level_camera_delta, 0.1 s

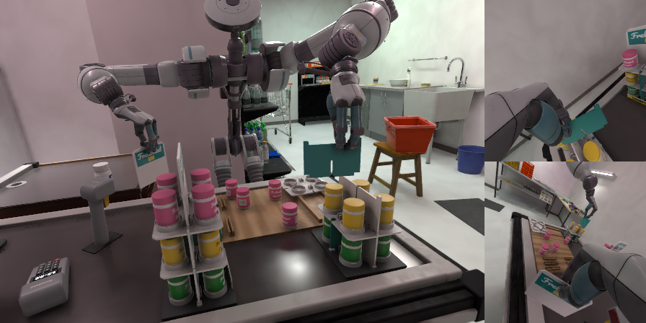R -361 245 972, 8 100 -4, 87 -9 -48, 0, tips 21 48 153, 30 67 154, 7 67 154. L 227 180 634, -2 100 -9, 3 9 100, 0, tips 21 -46 153, 30 -66 155, 6 -68 154. Camera 469, -2 31 95, 100 7 0

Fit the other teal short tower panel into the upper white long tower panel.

R500500500500500500500t502515495i499489496m500494497 L545499491500482499500t501489497i500507497m500503499
